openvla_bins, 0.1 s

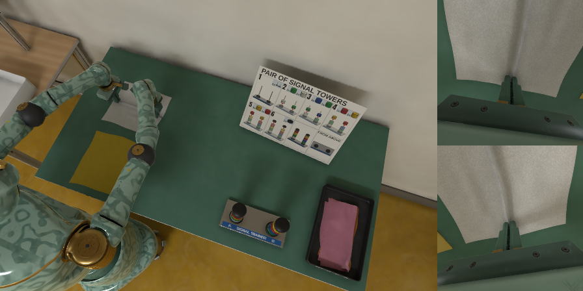R -284 -140 1305, 2 35 94, 38 -87 32, 2. L -473 -214 1333, 1 35 94, -39 86 -32, 2. Base. Camera 2005, 0 -35 -94

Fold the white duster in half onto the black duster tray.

128 128 128 128 128 128 8 128 128 128 128 128 128 10 128 128 128
